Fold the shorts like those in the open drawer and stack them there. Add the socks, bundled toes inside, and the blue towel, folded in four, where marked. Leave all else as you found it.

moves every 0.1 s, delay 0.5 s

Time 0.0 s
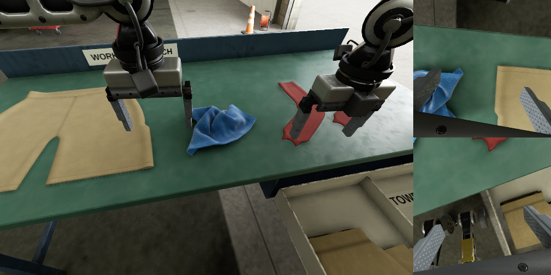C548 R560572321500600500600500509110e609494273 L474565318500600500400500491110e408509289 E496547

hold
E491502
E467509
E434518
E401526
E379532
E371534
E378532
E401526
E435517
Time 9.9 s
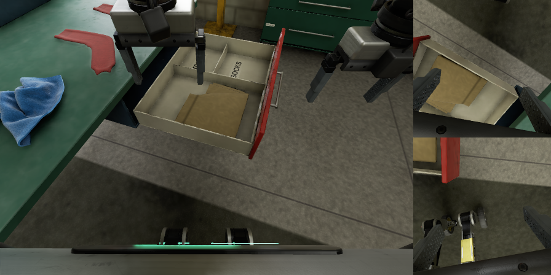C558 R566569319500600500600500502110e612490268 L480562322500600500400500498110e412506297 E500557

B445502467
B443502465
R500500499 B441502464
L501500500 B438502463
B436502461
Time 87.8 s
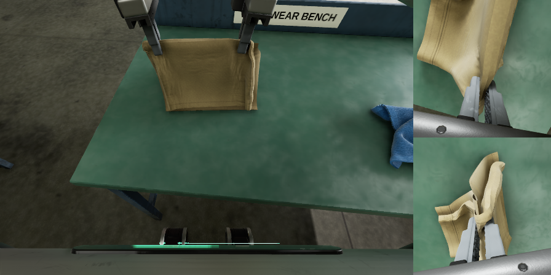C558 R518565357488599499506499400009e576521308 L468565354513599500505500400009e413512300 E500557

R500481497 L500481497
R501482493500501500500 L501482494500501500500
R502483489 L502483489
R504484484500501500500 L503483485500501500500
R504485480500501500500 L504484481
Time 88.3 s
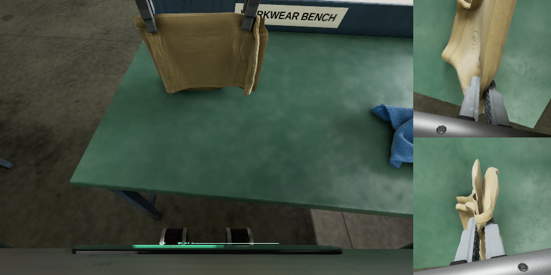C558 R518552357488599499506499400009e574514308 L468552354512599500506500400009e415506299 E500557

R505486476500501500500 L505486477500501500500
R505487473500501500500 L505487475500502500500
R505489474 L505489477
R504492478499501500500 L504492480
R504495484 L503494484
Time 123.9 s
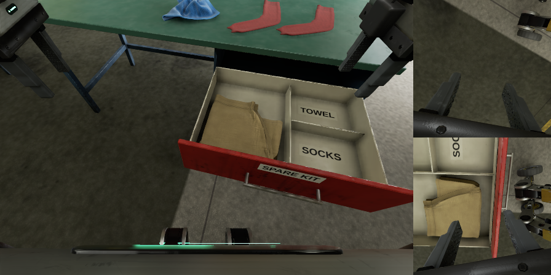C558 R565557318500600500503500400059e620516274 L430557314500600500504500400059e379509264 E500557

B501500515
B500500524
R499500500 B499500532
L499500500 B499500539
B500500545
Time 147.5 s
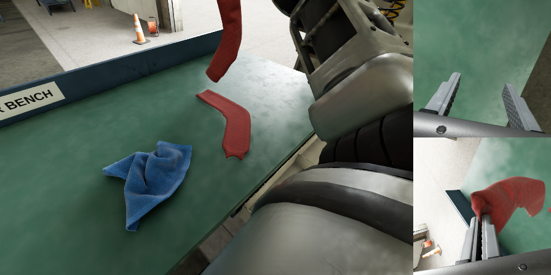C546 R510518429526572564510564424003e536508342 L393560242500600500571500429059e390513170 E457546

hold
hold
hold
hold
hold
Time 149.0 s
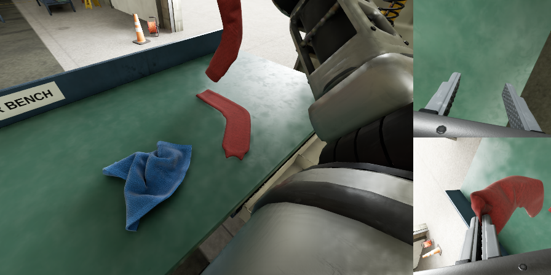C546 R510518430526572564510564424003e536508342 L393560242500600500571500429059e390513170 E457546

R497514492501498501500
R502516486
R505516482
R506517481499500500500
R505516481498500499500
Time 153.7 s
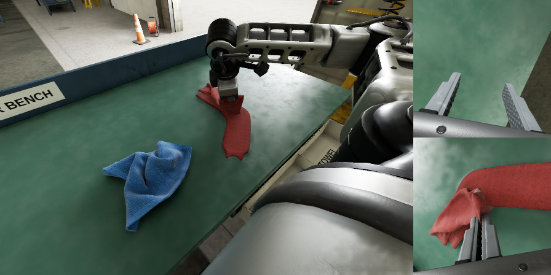C546 R516582371520589540502541409003e576532335 L393560242500600500571500429059e390513170 E457546

R503516484491503505500
R503516484492504505500
R503516485493505505500
R502516485493505505500
R502516485492505506500
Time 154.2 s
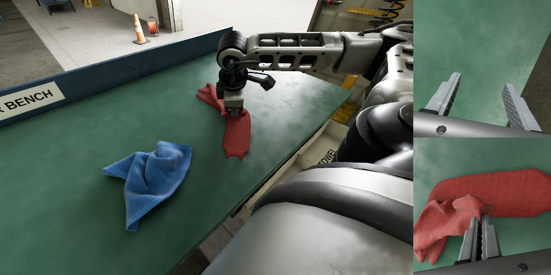C546 R519591363514596524495525403003e581533332 L393560242500600500571500429059e390513170 E457546

R502514487493504505500
R501511489495504504500
R500509491496503503500
R500506494497502502500
R500503497498501501500
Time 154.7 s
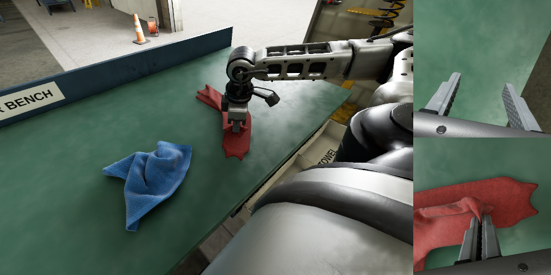C546 R521601353505600507484508402003e586533328 L393560242500600500571500429059e390513170 E457546

hold
hold
hold
R499499495500500500529
R498498489500500500539
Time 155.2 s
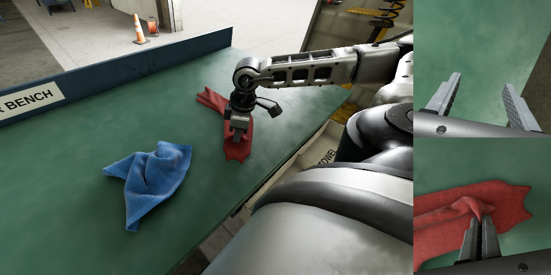C546 R521605349500600500479500402003e588533327 L393560242500600500571500429059e390513170 E457546

R496495482
R494491477500500500505
R495487481
R497484488499500500504
R499480492
R499476495500500500503
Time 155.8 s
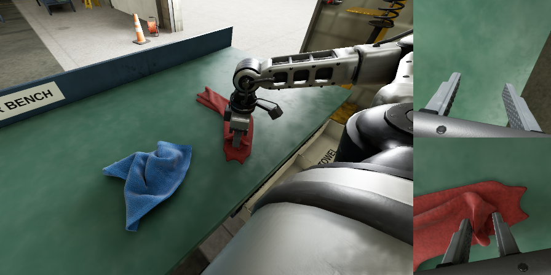C546 R521605346500600500479500402042e588533326 L393560242500600500571500429059e390513170 E457546

R499476497
R499478498
R500482499
R500486500
R500493500
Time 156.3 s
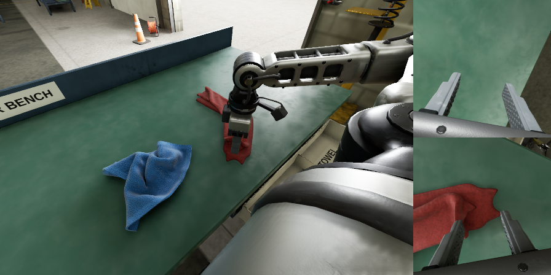C546 R519597338500600500479500402051e589532325 L393560242500600500571500429059e390513170 E457546

R500498500500500500503
hold
hold
hold
hold
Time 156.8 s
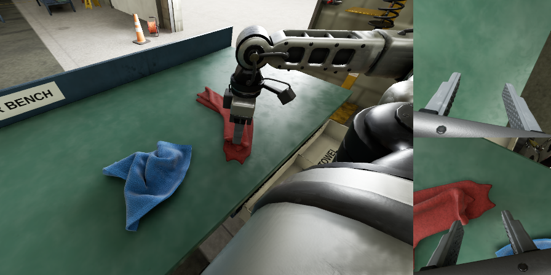C546 R519586337500600500479500402054e590531325 L393560242500600500571500429059e390513170 E457546

R501506507500500500504
R503512513501499500512
R505518516501498500500
R505522517501498500503
R503526511501499500500
R500527504501499500500
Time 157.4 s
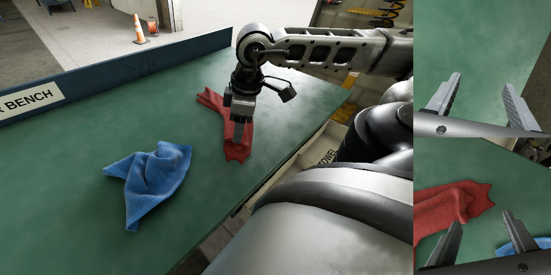C546 R519586338500600500479500402061e590531325 L393560242500600500571500429059e390513170 E457546

R500525501
R500522500
R500517500
R500512500
R500507500
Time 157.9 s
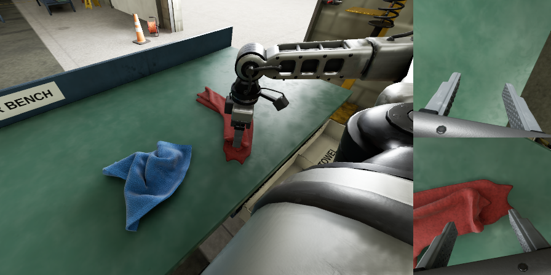C546 R521597345500600501482501402072e590531325 L393560242500600500571500429059e390513170 E457546

hold
hold
hold
hold
hold
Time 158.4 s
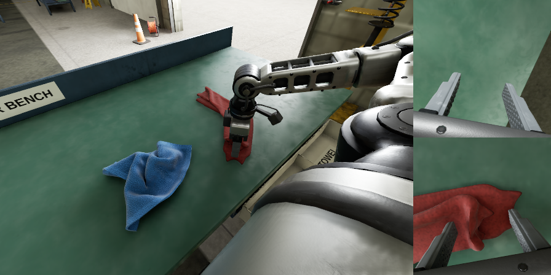C546 R521607345500600502482502402072e588533326 L393560242500600500571500429059e390513170 E457546

R500499500
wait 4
R500501500
R500502500
R500503500
R500504501
R500504500
R500503500
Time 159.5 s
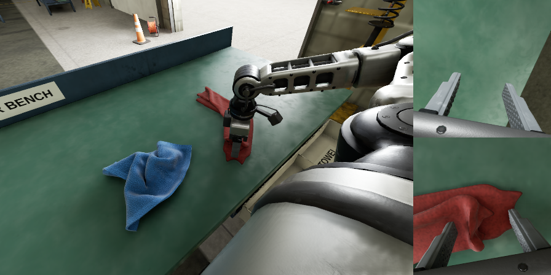C546 R521607345500600502482502402072e588533327 L393560242500600500571500429059e390513170 E457546

R500503500
R500504500500500500492
hold
R501503499500500500491
hold
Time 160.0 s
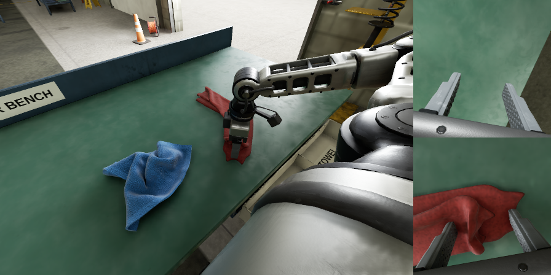C546 R521609345500600502482502402072e587533327 L393560242500600500571500429059e390513170 E457546

R501503499499500499492
hold
R500503499499500500490
R500503499499500500490
R501503499499500500494
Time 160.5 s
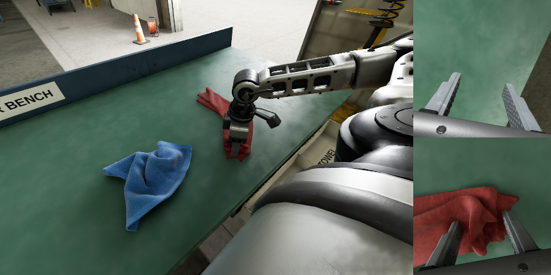C546 R520610345500600503482503402056e587533327 L393560242500600500571500429059e390513170 E457546

hold
R501503499499500500497
hold
R500504499499500500494
hold
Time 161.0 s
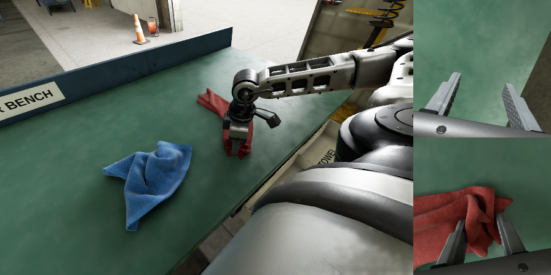C546 R520610345500600503482503402038e587533327 L393560242500600500571500429059e390513171 E457546

R501503499499500500492
hold
R501503499499500500492
hold
R501504499
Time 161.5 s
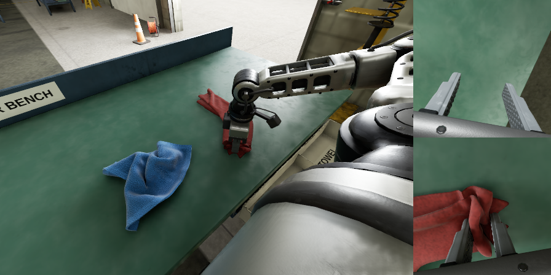C546 R520610346500600503482503402024e587533327 L393560242500600500571500429059e390513171 E457546

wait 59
R501501500
R501497501499500499500
R501493504
R501489506499499500495
R501487506
R501487506499499500500
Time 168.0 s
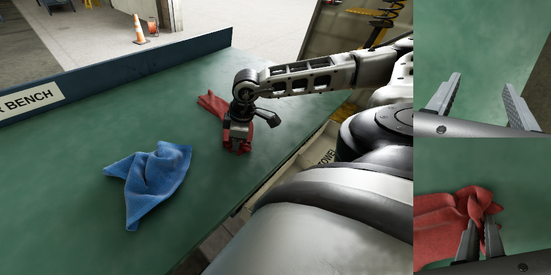C546 R520609346500600503482503402008e587533327 L393560242500600500571500429059e390513171 E457546

R501488507499498500500
R501489508499498500500
R501491509499498500500
R501492510500497500500
R501493510500496500500
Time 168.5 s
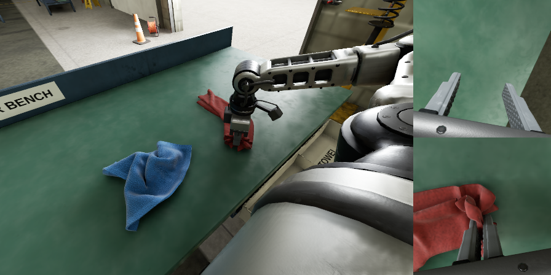C546 R521605347501600501483501401005e588533327 L393560242500600500571500429059e390513170 E457546

R502493512500496500500
R502494513500496500500
R502495514500496500500
R502496514500495500500
R502498513500495500500
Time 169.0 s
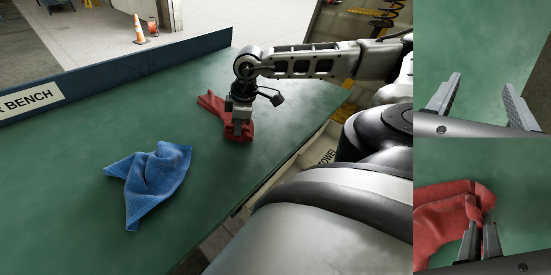C546 R521599352500600500487500401005e588532327 L393560242500600500571500429059e390513170 E457546

R502500513500495500500
R502502513500494500500
R502504513500494500500
R502506513501495500500
R502507513501494500500
